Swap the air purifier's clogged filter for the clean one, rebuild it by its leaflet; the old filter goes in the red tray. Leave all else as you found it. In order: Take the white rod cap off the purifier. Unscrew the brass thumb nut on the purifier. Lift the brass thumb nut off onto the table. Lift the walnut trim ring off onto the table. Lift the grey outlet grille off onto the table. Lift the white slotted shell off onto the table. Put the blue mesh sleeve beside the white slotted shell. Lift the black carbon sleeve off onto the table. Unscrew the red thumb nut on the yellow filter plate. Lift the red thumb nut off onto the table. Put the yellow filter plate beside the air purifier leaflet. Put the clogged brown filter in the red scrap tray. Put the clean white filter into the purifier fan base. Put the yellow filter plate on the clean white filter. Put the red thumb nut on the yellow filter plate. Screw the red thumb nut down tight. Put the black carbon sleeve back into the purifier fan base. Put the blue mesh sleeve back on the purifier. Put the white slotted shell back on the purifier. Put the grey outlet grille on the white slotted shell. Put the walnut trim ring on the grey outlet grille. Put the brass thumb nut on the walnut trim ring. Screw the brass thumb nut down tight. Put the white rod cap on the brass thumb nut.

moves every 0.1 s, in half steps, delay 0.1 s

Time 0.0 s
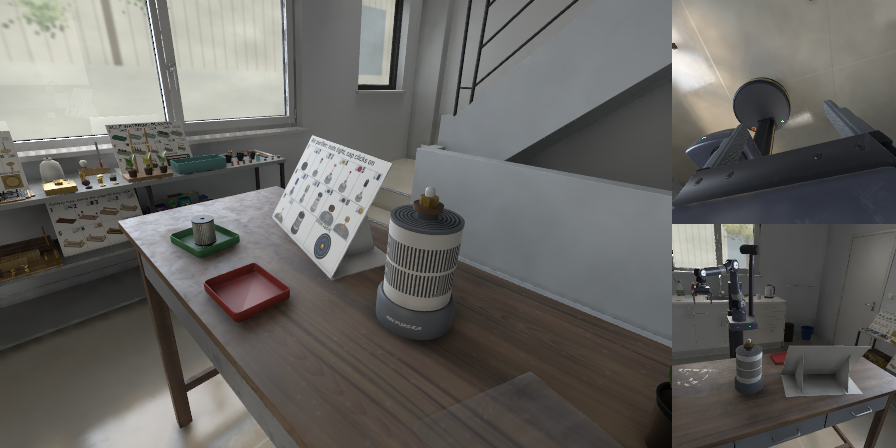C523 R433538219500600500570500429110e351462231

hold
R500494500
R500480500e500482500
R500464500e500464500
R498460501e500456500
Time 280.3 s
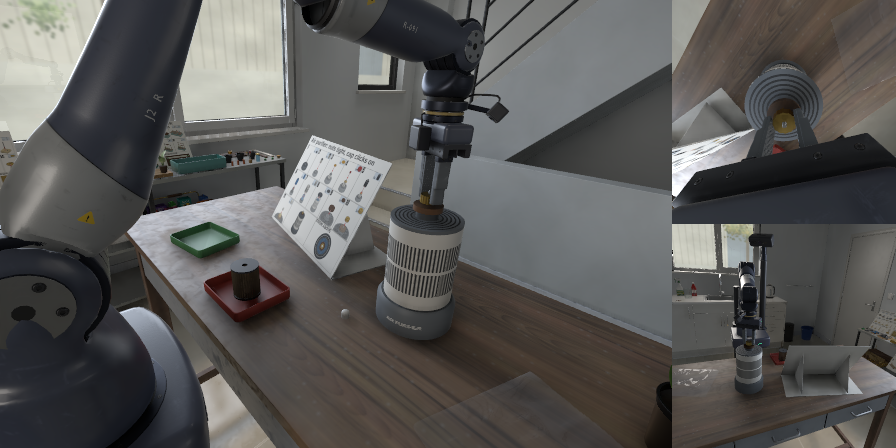C523 R537548387500600500505500400030e469466341

R497500499500606500500
R497500499500604500500
R498500501499606498500
R498500501499604498500
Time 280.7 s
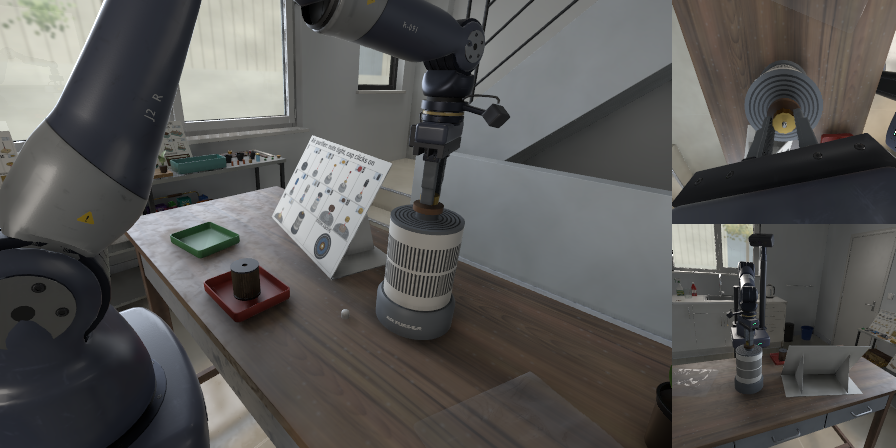C523 R537548387500600500440500420030e469466341

R498500501500604500500
R499498503500606500500
R499498503499604498500
R499498503499604498500
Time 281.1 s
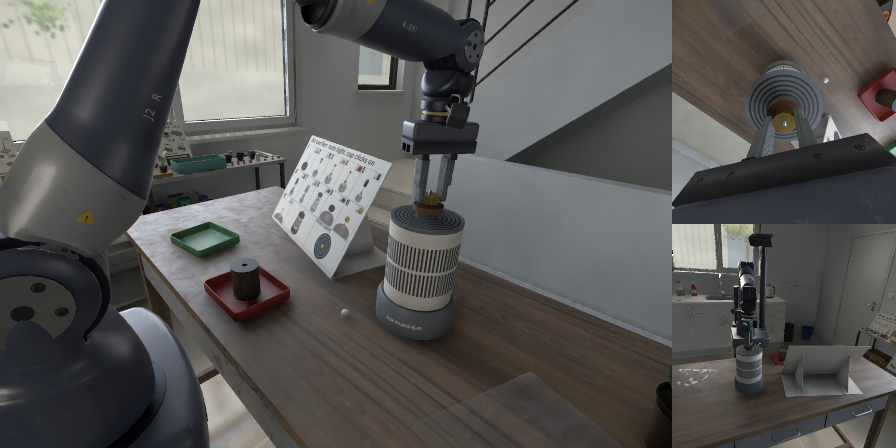C523 R537548386500600500401500486030e469466341

R501498502499606498500
R501498502501598497500
R501498502501560497500
R501498502499522498500
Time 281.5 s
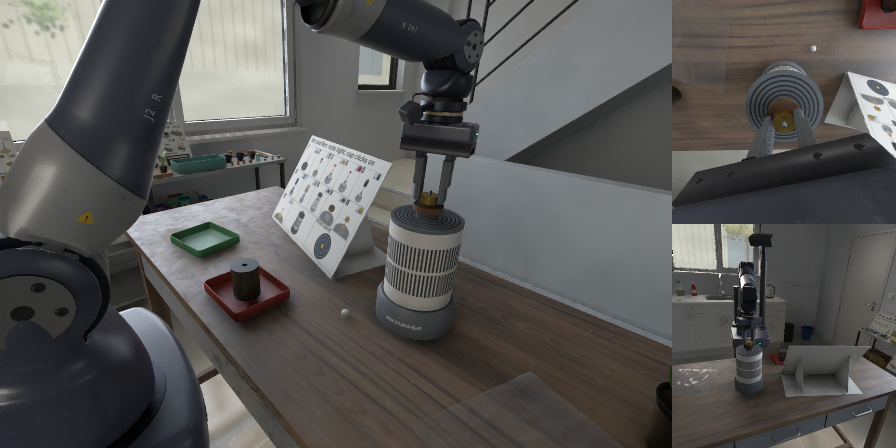C523 R536548387499600500419500558030e469466341

hold
hold
R503498501501500497514
hold
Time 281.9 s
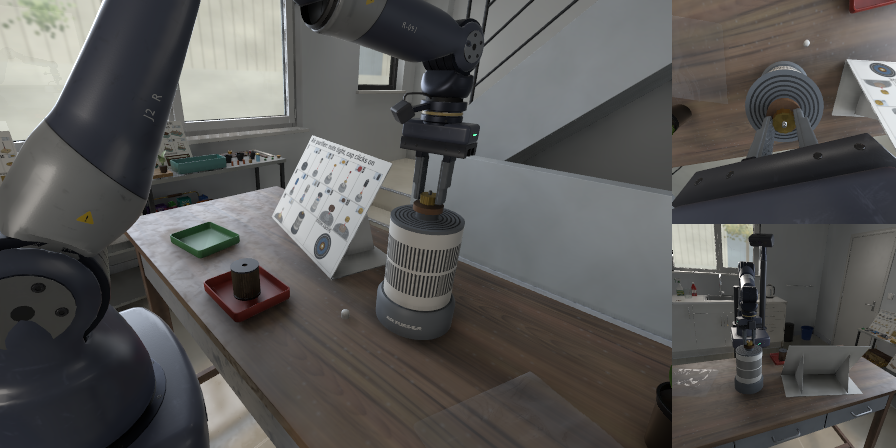C523 R536548387499600500425500566030e469466341

hold
hold
R497498499500492500500
R497498499500450500500
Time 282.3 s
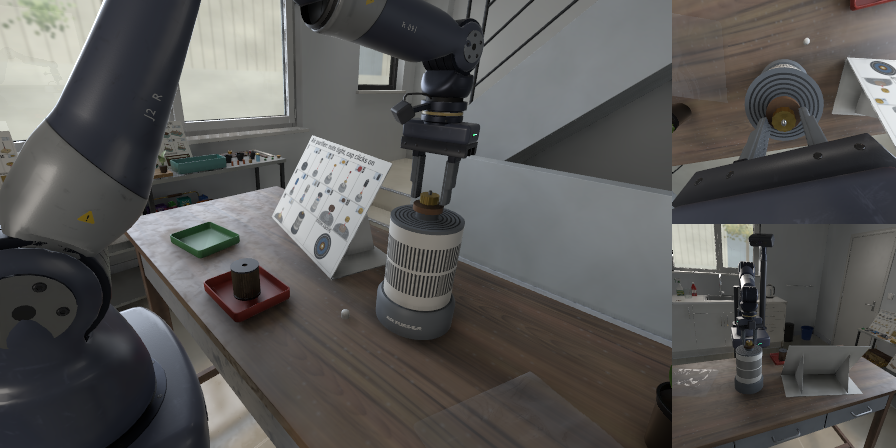C523 R537548387500600500425500566044e468466341

R499498498500406500500
R499498498500386500500
R499500498501382502500
R499500498501384502500
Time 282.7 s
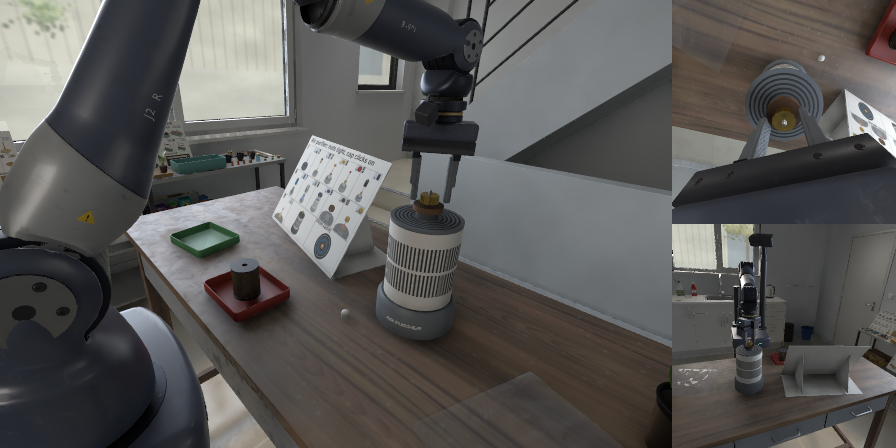C523 R537547387500600500401500513044e468466341

R499498498500382500500
R499498498500382500500
R497498499500382500500
R499500498500384500500
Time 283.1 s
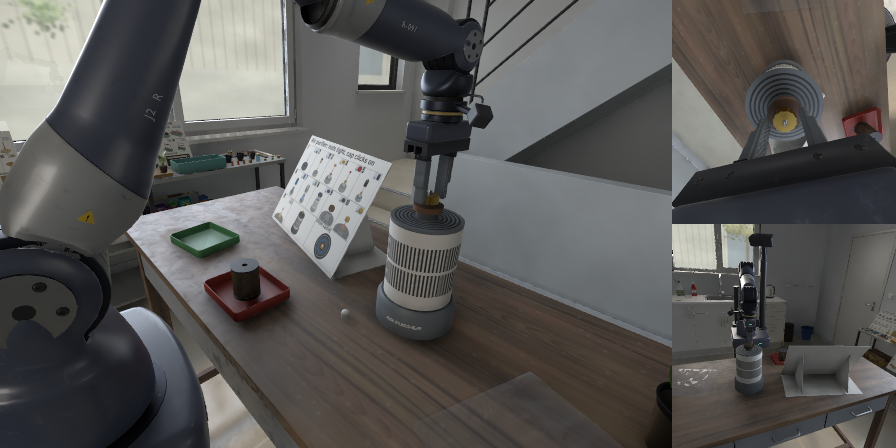C523 R537548387500600500427500432044e469466341

R499498496501382502500
R499498496501382502500
R499498498500384500500
R497500499500382500500
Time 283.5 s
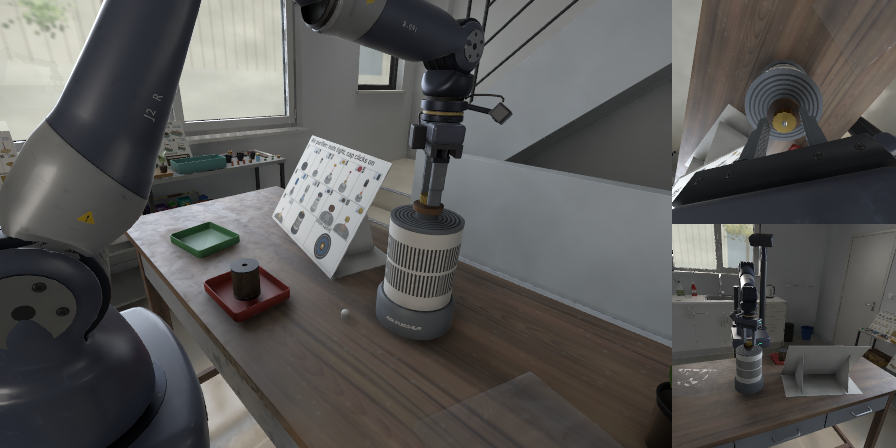C523 R537547387500600500506500400044e469466341

R497500499500380500500
R499498498500382500500
R499498498500382500500
R499498498500382500500
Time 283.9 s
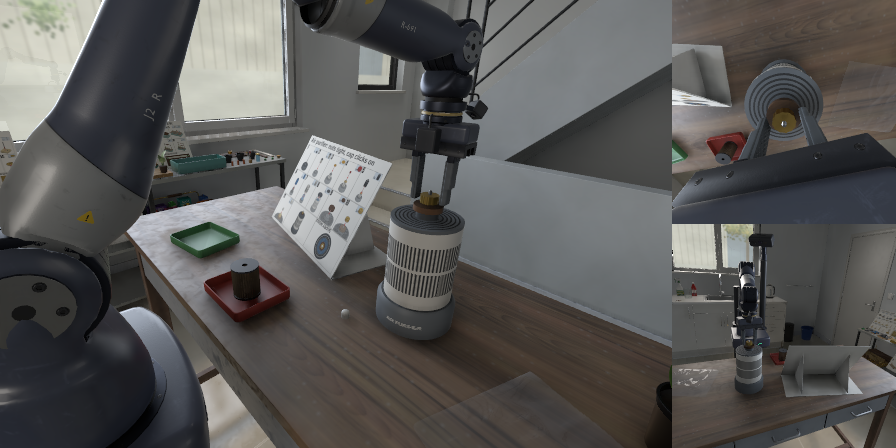C523 R537548387500600500581500442044e468466341

R499498498500382500500
R499498498500384500500
R499498498500382500500
R499500498500380500500
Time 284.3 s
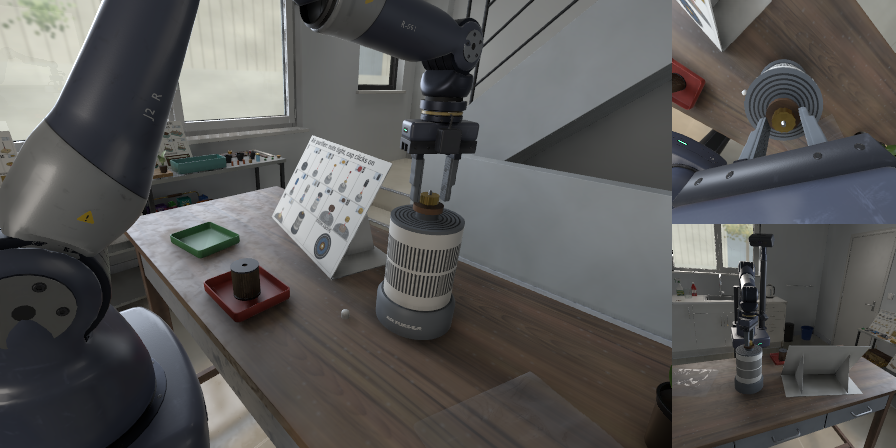C523 R537548387500600500597500525044e468466341

R499500498500382500500
R499498498500384500500
R497498499500382500500
R497498499500382500500
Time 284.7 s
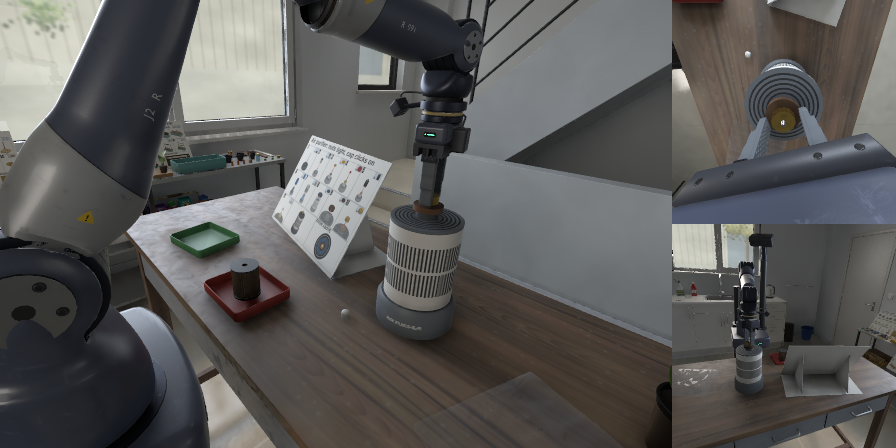C523 R537548387500600500541500591044e468466341

R499498498500392500500
R499498498500432500500
R499500498500476500460
R499500498500496500460
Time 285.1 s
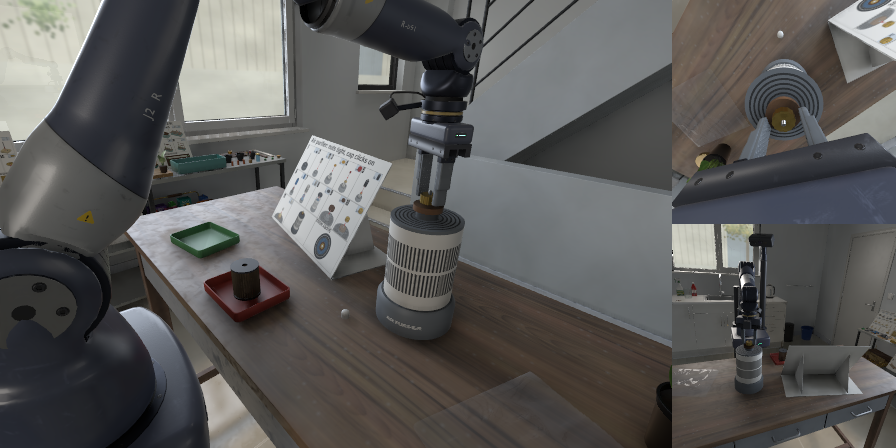C523 R537547387500600500469500595044e468466341

R499498498500500500462
hold
hold
hold
R499498498500550500500
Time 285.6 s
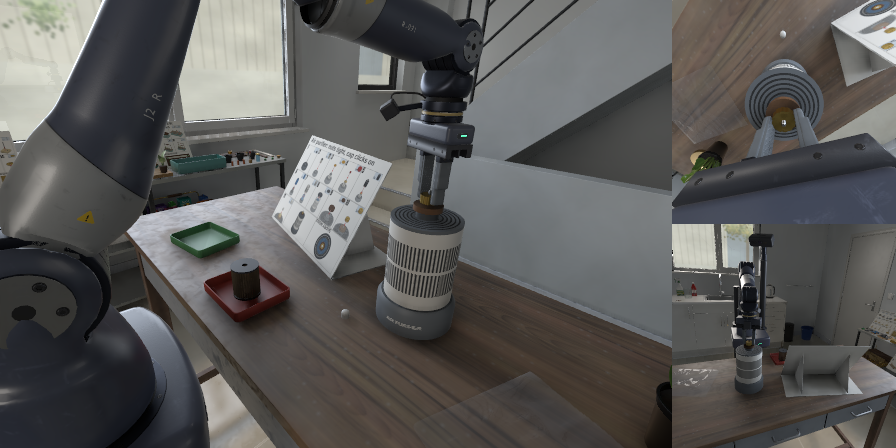C523 R537548387500600500467500595030e468466341

R499498498500600500500
R499498498500616500500
R498498501500618500500
R498498501499618498500
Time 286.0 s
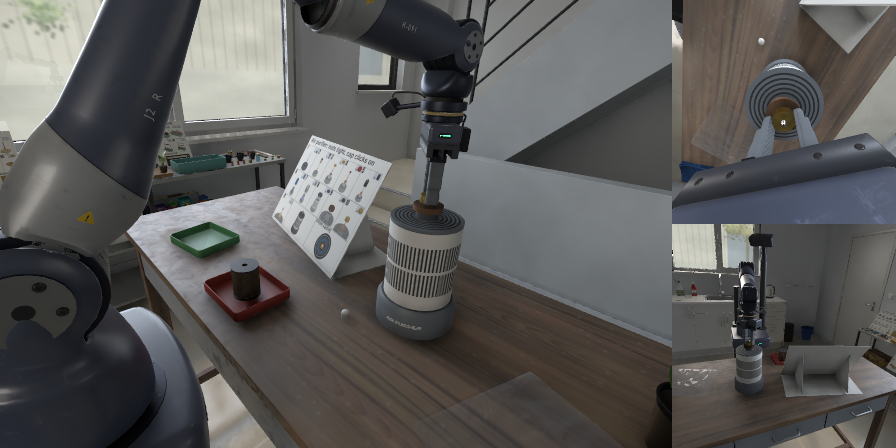C523 R537548387500600500525500597030e469466341

R500498500499618498500
R500498500500616500500
R500498500502618499500
R500498500499618498500
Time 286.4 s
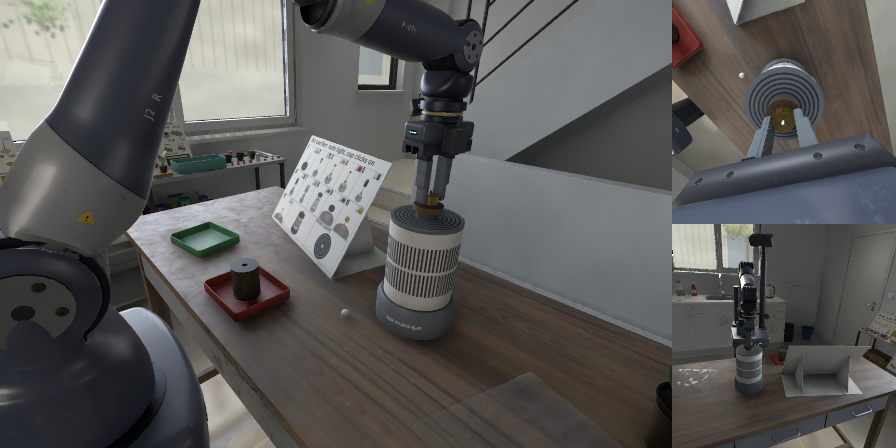C523 R537548387500600500591500542030e469466341

R500498500499618498500
R500498500501618497500
R500498500501616497500
R500498500501616497500
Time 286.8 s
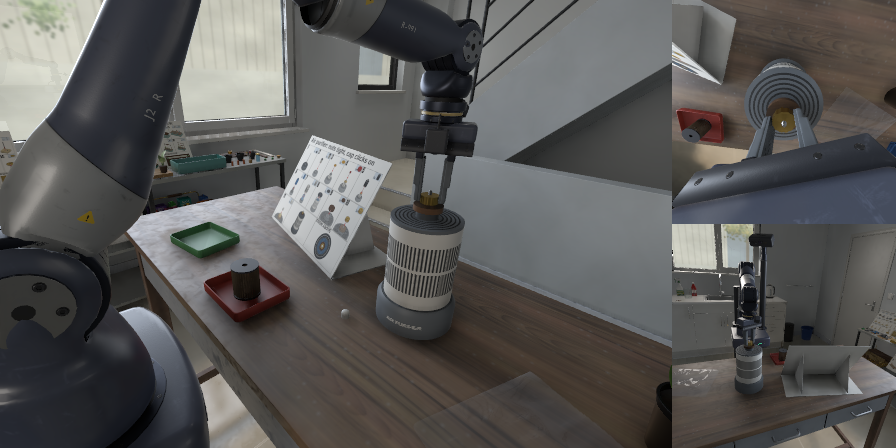C523 R537548387500600499590500456030e469466341

R500498500501618497500
R500498500499618498500
R500498500499620498500
R500498500499618498500
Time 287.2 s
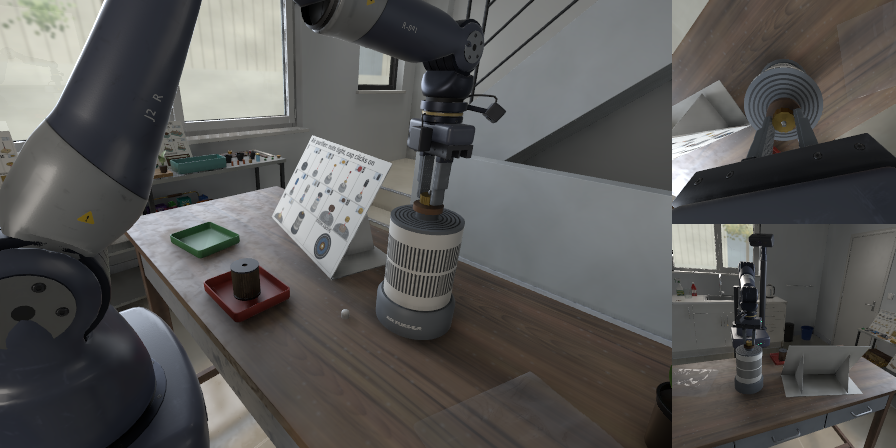C523 R537548387499600500523500403030e469466341

R500498500499618498500
R500498500499618498500
R500498500497618499500
R500498500497618499500
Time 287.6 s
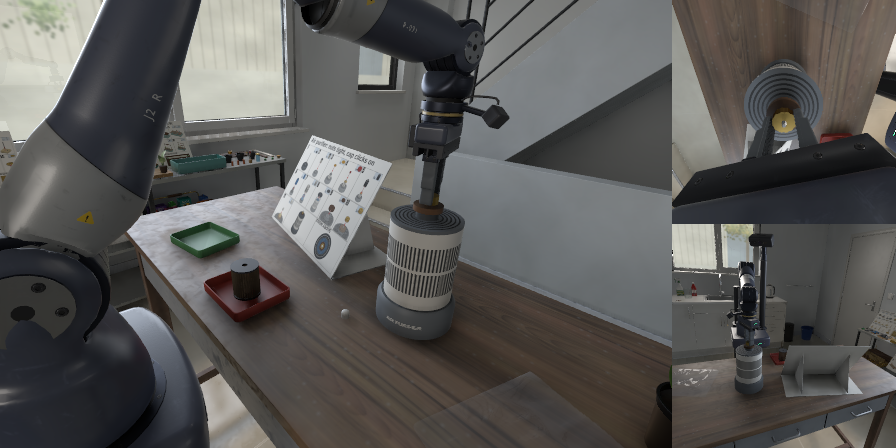C523 R537548387499600501431500427030e469466341

R500498500499618498500
R500498500499620498500
R500498500499618498500
R500498500499618498500
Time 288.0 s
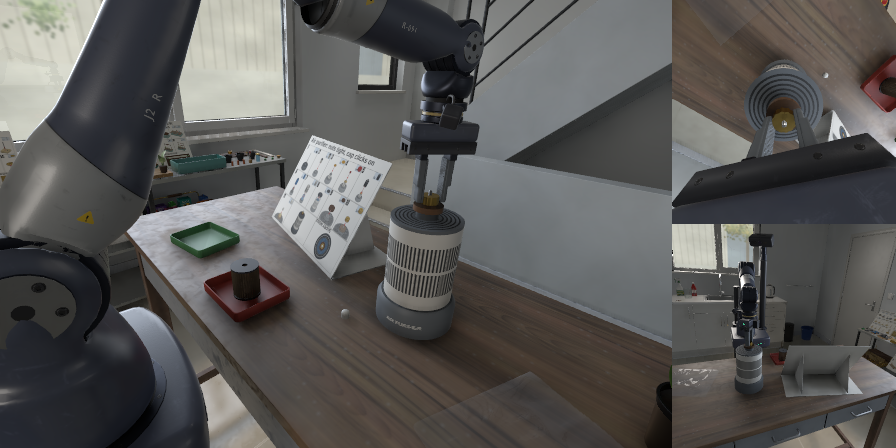C523 R537548387500600500400500497030e469466341

R500498500499610498500
R500498500499568498500
hold
hold
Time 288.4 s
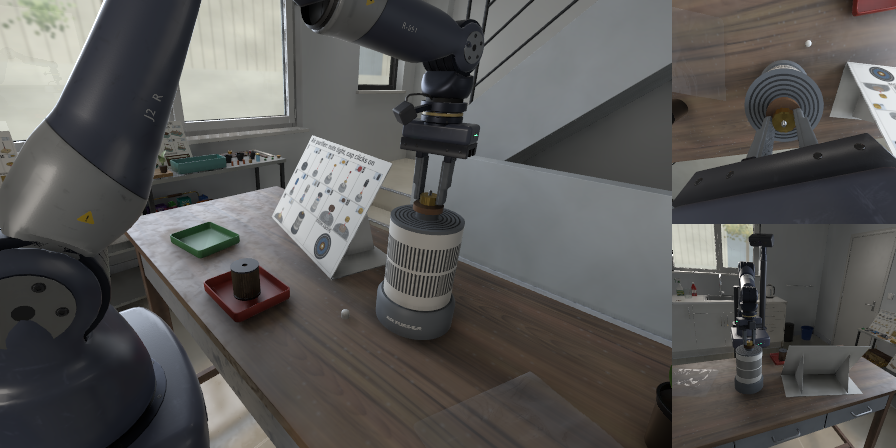C523 R537548387499600500424499565030e469466341

hold
R500498500499500498514
hold
hold
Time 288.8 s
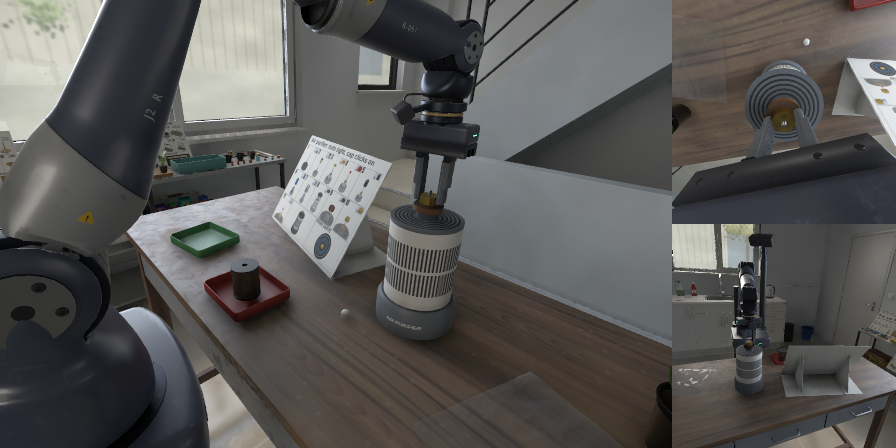C523 R537548387500600500425500566035e469466341

hold
R499500496500472500500
R499498496501426502500
R499498498501394502500
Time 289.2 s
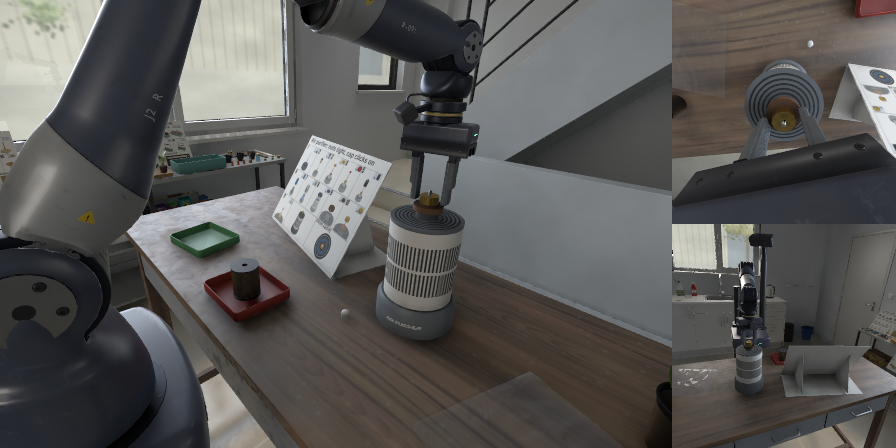C523 R537548387500600500416500554044e469466341

R499500498500382500500
R497500499500382500500
R497498499500382500500
R499498498501384502500
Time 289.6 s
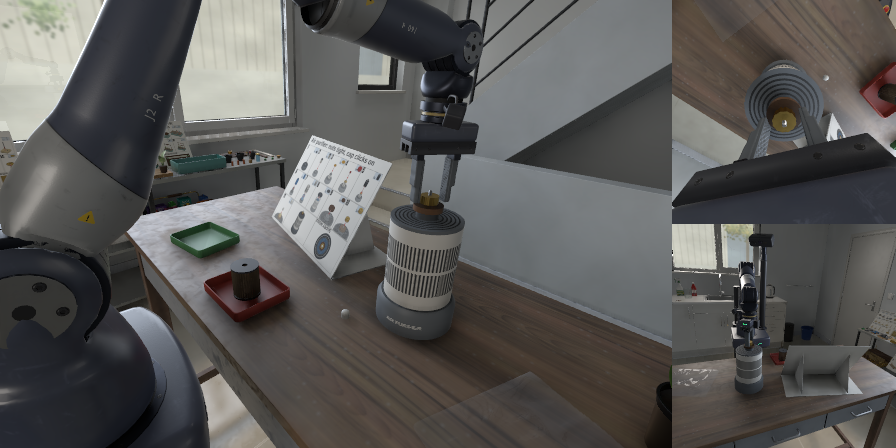C523 R537548387500600500405500470044e469466341

R499498498501382502500
R499498498500384500500
R499498498500382500500
R499500498501382502500
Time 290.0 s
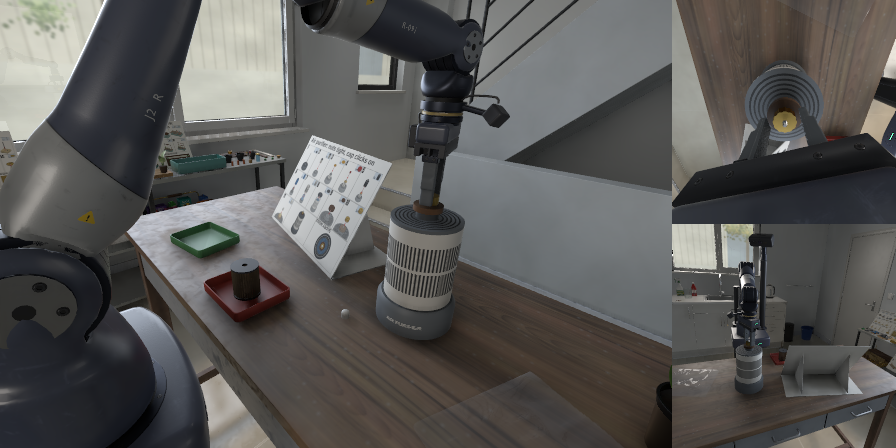C523 R537548387500600500463500407044e469466341

R499500498501384502500
R499498498500382500500
R497498499500382500500
R497498499500382500500
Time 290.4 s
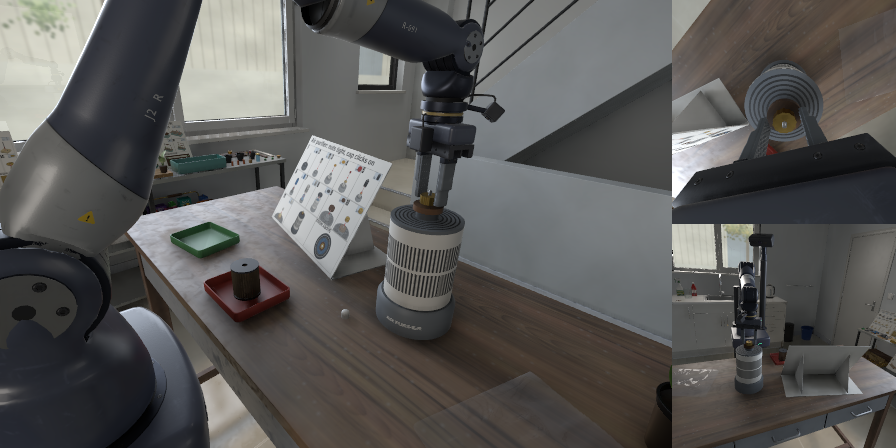C523 R537548387500600500549500413044e469466341

R499498498500384500500
R499498498500382500500
R499500498501382502500
R499500498501382502500
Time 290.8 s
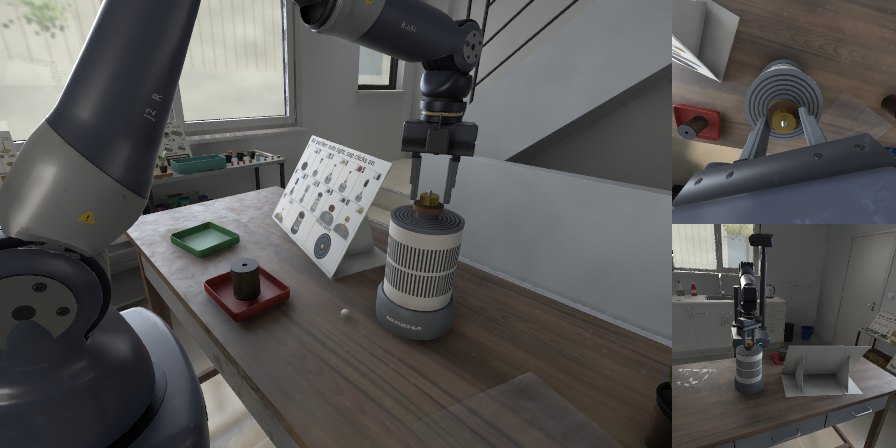C523 R537548387500600500598500482044e468466341

R499498498500382500500
R499498498500382500500
R497498499500382500500
R499500498500382500500
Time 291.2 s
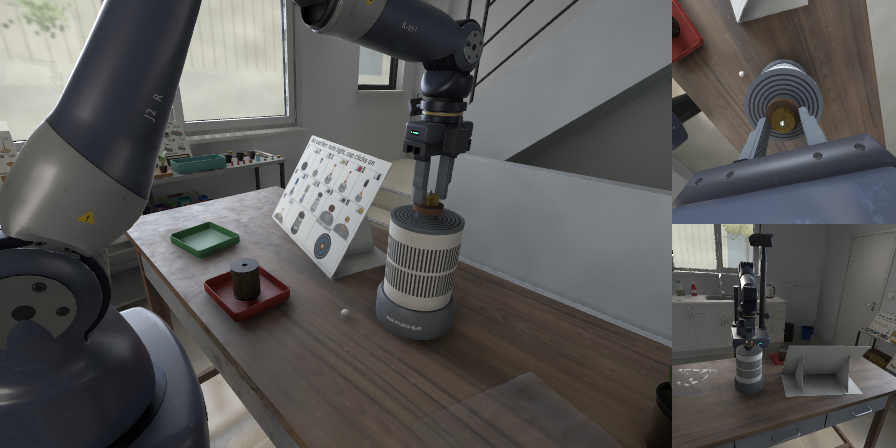C523 R537548387500600500576500565044e469466341

R499498496500382500500
R499498498500382500500
R497498499501382502500
R497500499501410502500
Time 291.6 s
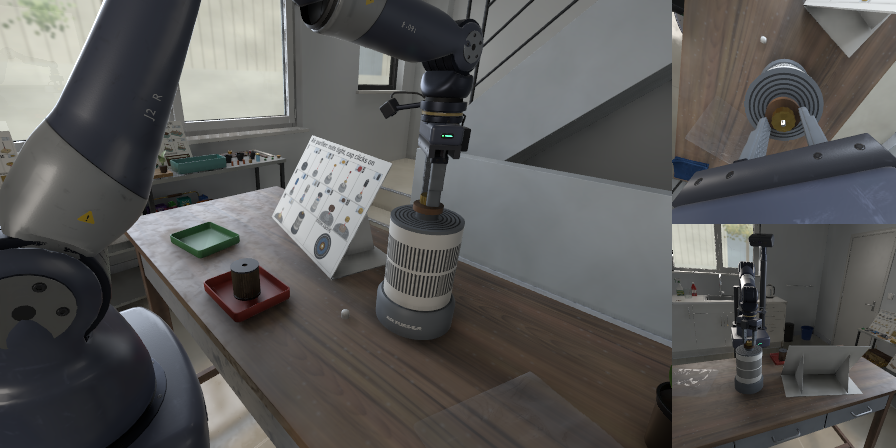C523 R537548387500600500498500600044e468466341

R499500498500456500500
R499498498500490500460
R499498498500500500460
R499498498500500500462
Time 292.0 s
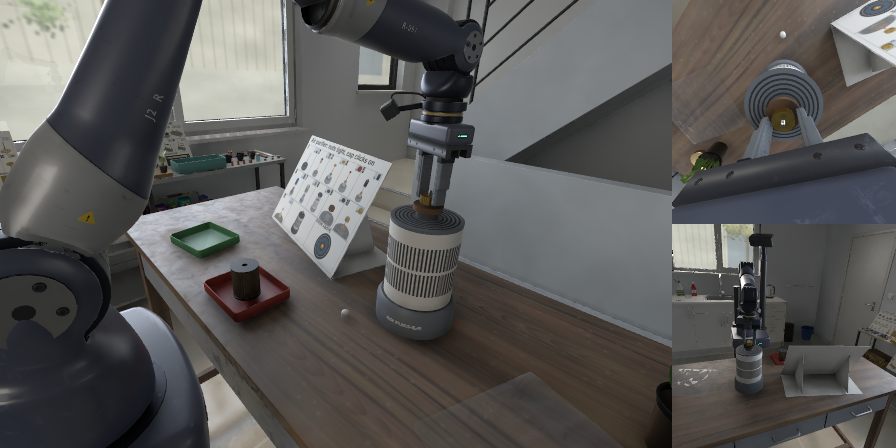C523 R537548387500600500468500595033e469466341

hold
hold
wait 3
R497500499502550499500
R497500499501598497500
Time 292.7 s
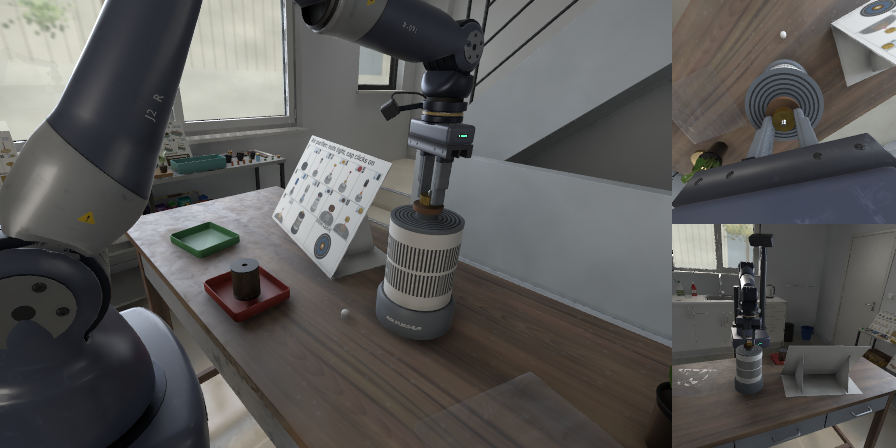C523 R537548387500600500472500596031e469466341

R497500499500616500500
R497500499500618500500
R498500501500618500500
R498500501500618500500
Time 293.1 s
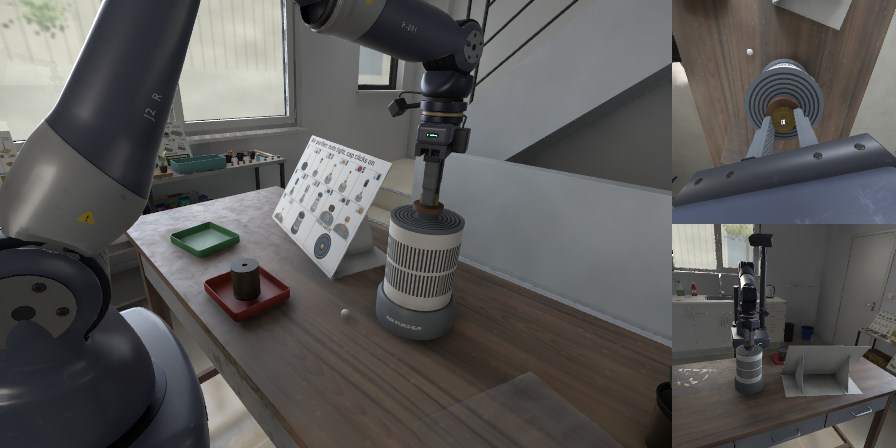C523 R537548387500600500555500584031e468466341

R498500501500618500500
R498500501500618500500
R500500500499618498500
R500500500499620498500
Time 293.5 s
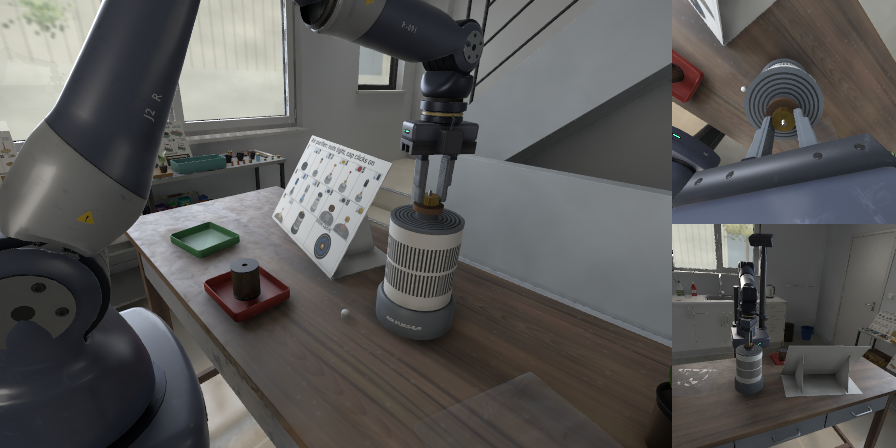C523 R537548387500600500599500510030e468466341

R501500502502618499500
R500500500502618499500
R500500500499618498500
R500500500499618498500
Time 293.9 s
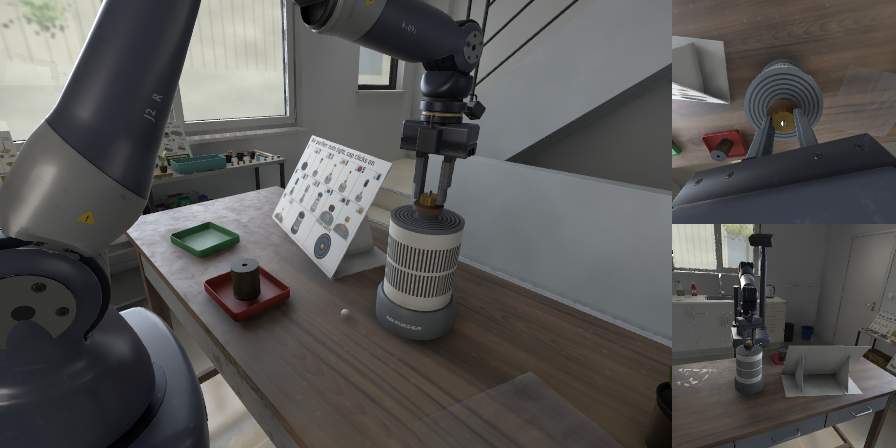C523 R537548387500600500571500430030e469466341

R500500500499618498500
R500500500499616498500
R500500500499616498500
R500500500499618498500
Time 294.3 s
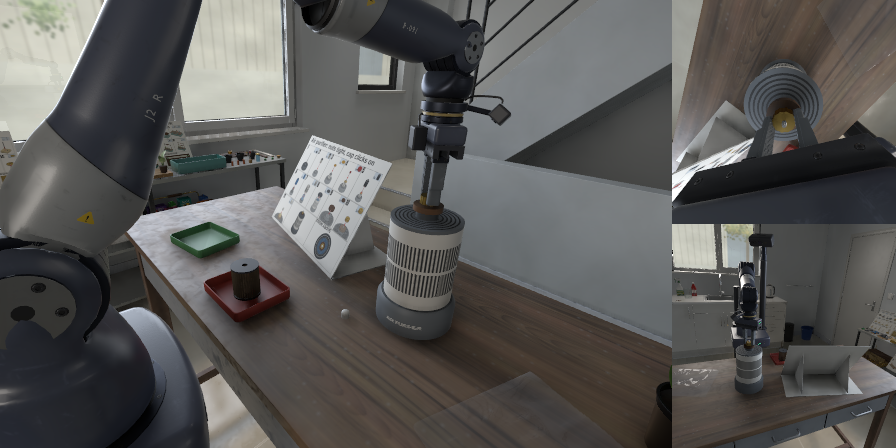C523 R537548387499600500490500400030e469466341

R500500500499618498500
R500500500499620498500
R500500500497618499500
R500500500497616499500
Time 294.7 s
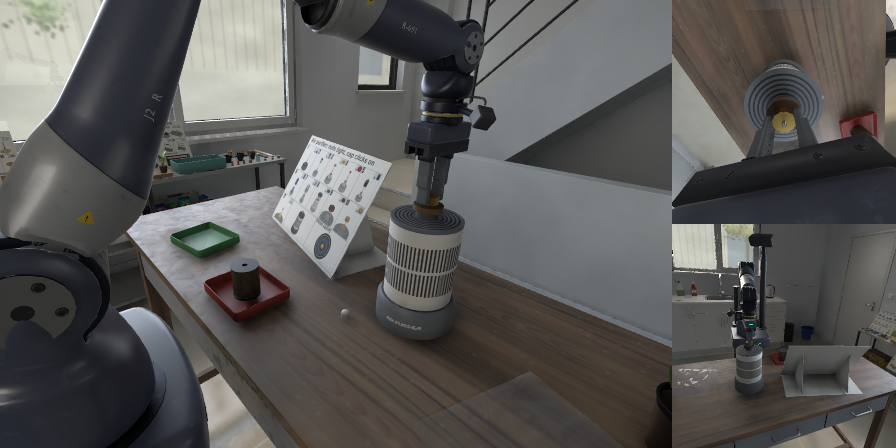C523 R537548387500600500411500454030e469466341

R500500500499618498500
R500500500499618498500
R500500500499618498500
R500500500499608498500
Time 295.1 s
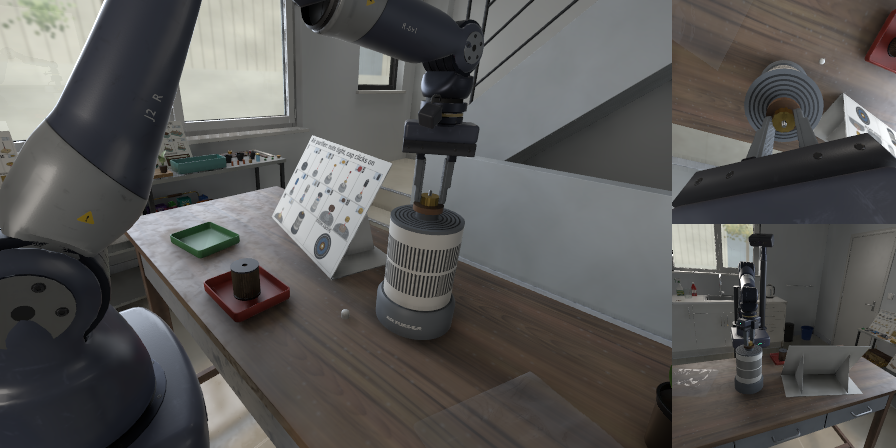C523 R537548387499600500405499530030e469466341

R500500500499568498500
R500498500499526498500
hold
hold
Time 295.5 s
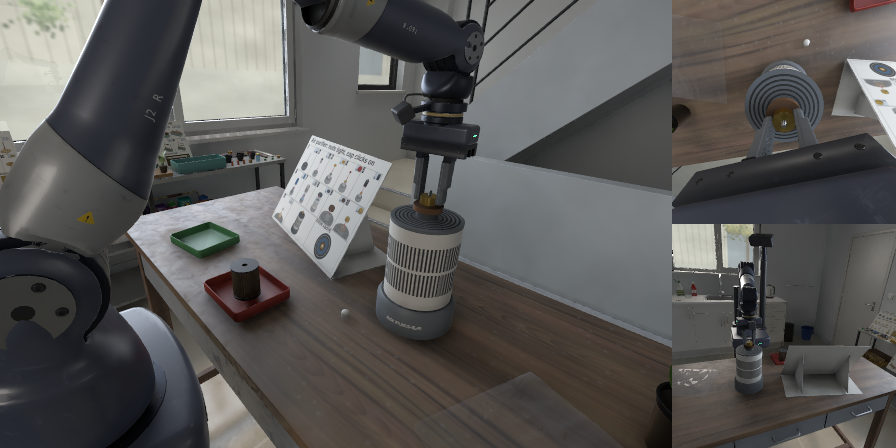C523 R536548387499600500425499566030e469466341

R500498500499500498514
hold
hold
hold
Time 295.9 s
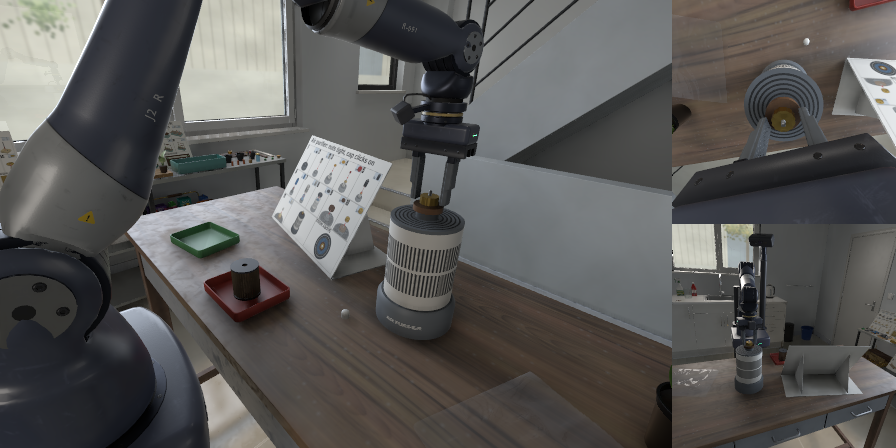C523 R537548387500600500425500566044e469466341

R499500498500490500500
R499500498500450500500
R499498496500408500500
R499498496501388502500
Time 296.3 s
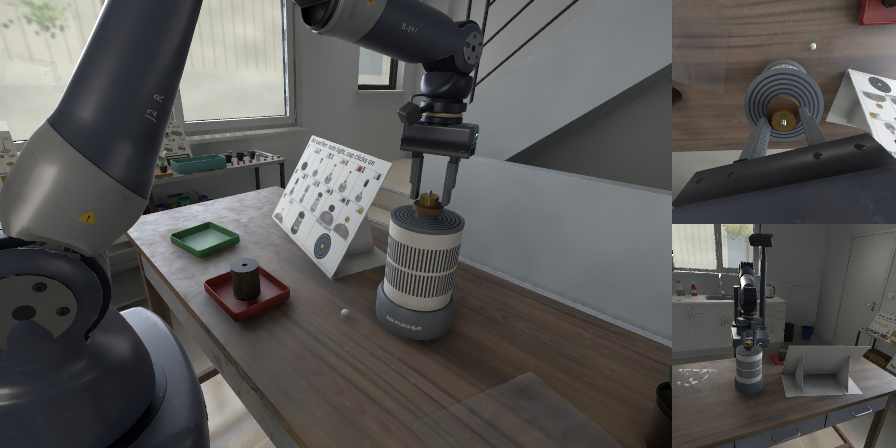C523 R537548387500600500411500545044e469466341

R499498498501382502500
R499500498501380502500
R497500499500382500500
R499498498500382500500
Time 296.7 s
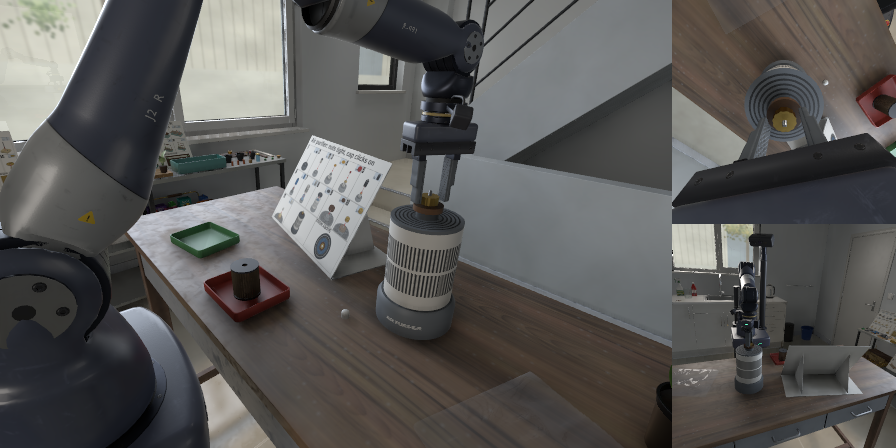C523 R537548387500600500409500459044e469467341

R499498498501384502500
R499498498501384502500
R499500498501382502500
R499498498500382500500
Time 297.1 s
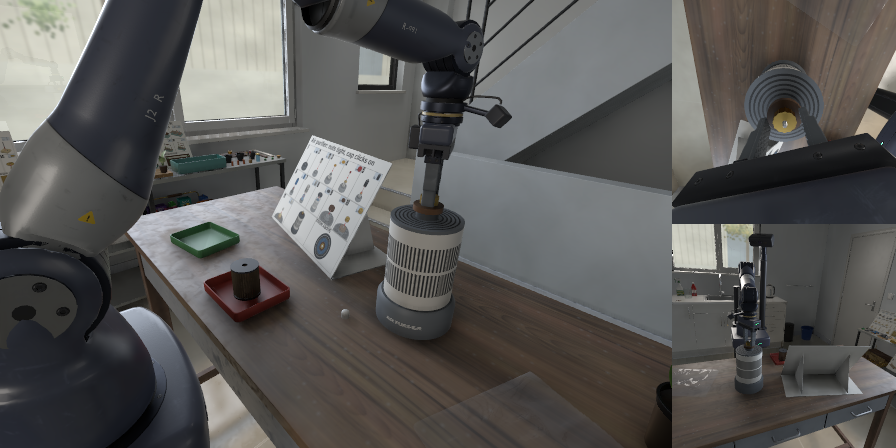C523 R537548387500600500473500404044e469466341

R499498498500380500500
R497498499501382502500
R497500499501384502500
R499500498500384500500
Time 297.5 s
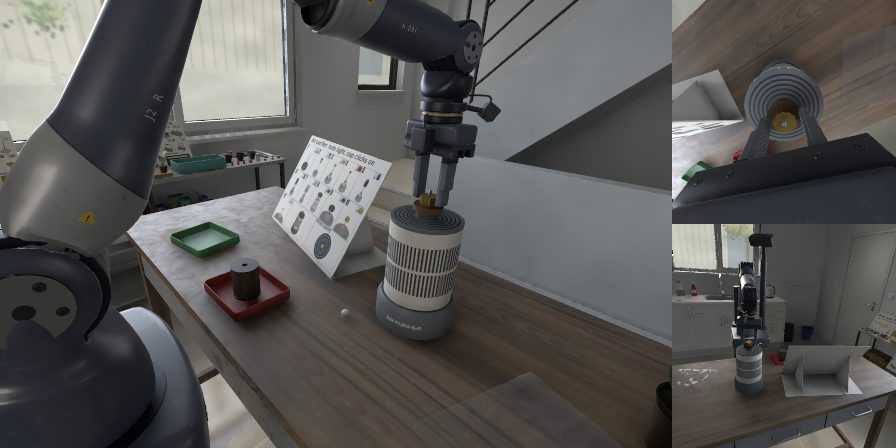C523 R537548387500600500558500419044e469466341

R499498498500382500500
R499498498500382500500
R499498498501384502500
R499498498501382502500
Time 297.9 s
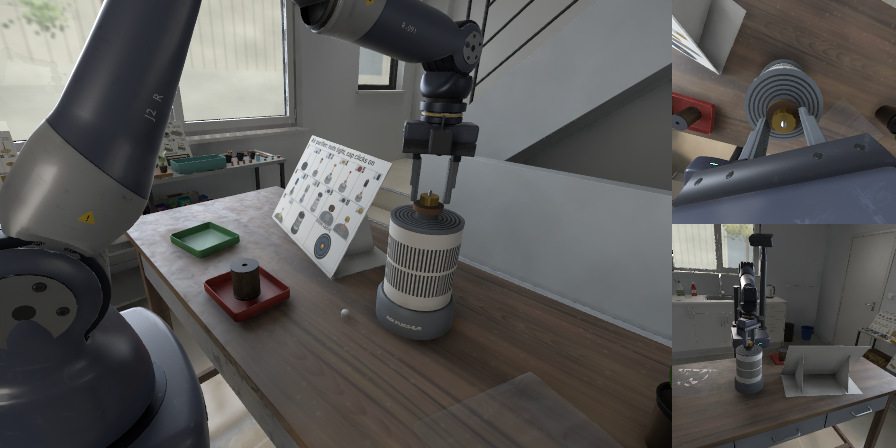C523 R537548387500600500600500493044e469466341

R499500498500382500500
R497500499500382500500
R497498499500382500500
R499498498500382500500
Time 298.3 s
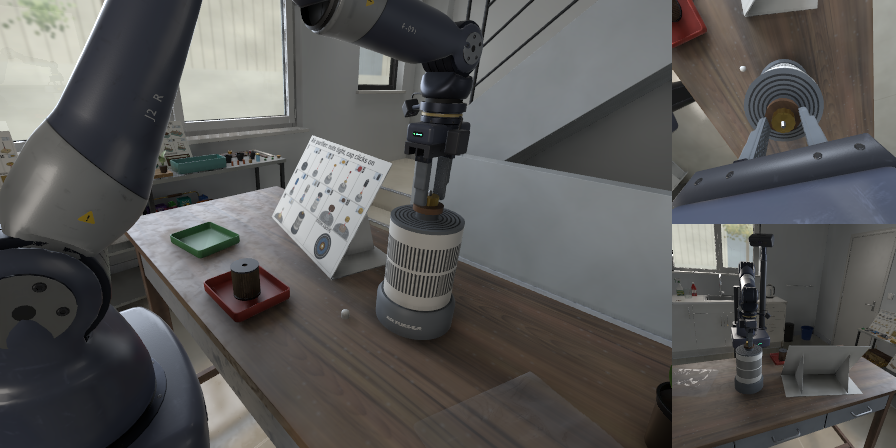C523 R537548387500600500568500573044e469466341

R499498498501382502500
R499498498501384502500
R499498498500390500500
R499500496500432500500
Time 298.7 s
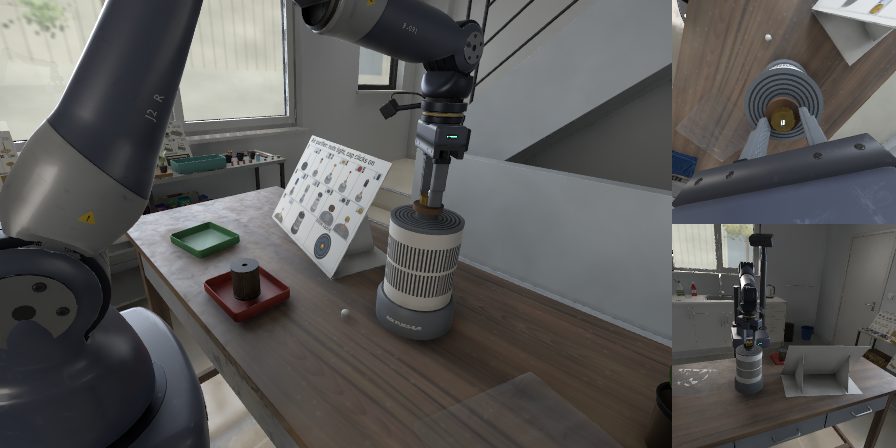C523 R537548387500600500488500599044e469467341

R497500499502474499460
R499498498502496499460
R499498498500500500460
R499498498500502500467
